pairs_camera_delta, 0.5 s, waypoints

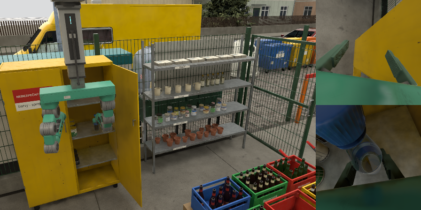R -754 215 3004, -39 33 86, 86 -19 47, 58. L -1080 259 2407, -70 63 34, -25 -66 71, 104. Base. Camera 2238, 0 -93 -36

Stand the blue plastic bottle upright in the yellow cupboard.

R: rotation rx=+0.1 ry=+0.0 rz=+0.0 grip=+28 | L: position x=+0 y=+0 z=+0 | base forward=+0 left=+0 turn_left=+0.0
